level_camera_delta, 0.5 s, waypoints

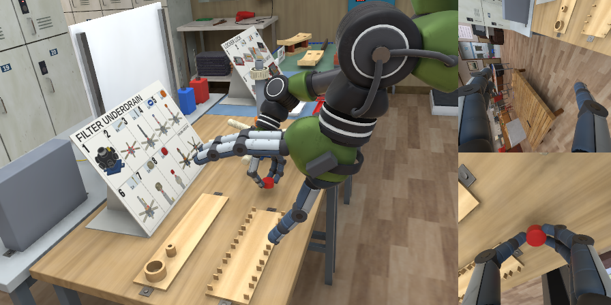R 49 545 892, 0 100 0, 78 0 62, 24, tips 0 -20 145, 12 19 146, -12 22 147. L -8 274 418, -81 56 17, 55 83 -12, 126, tips 0 75 145, 12 -74 147, -12 -74 147. Base. Camera 590, -4 45 89, 100 10 0

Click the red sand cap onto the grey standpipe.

R520380580500529504485t500522490i500482493m500479492 L500500501i500500500m500500500 B500500500
